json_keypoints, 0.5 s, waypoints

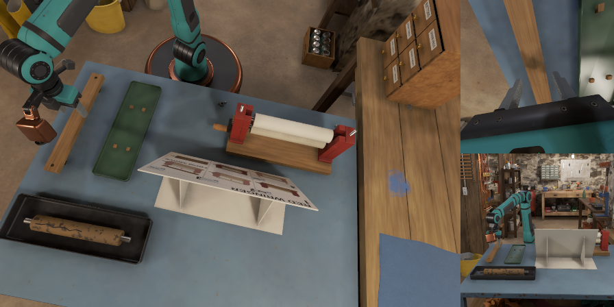R 672 -183 74, 0 0 -100, -6 100 0, 60. Camera 966 345 805, -38 0 -93, -25 96 10
{"arm": {"points": [672.5, -182.8, 194.1, 674.7, -223.1, 74.1, 669.7, -142.8, 74.1]}}

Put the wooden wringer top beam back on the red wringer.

{"arm": {"points": [681.8, -181.5, 158.8, 684.8, -221.7, 38.8, 679.9, -141.4, 38.8]}}
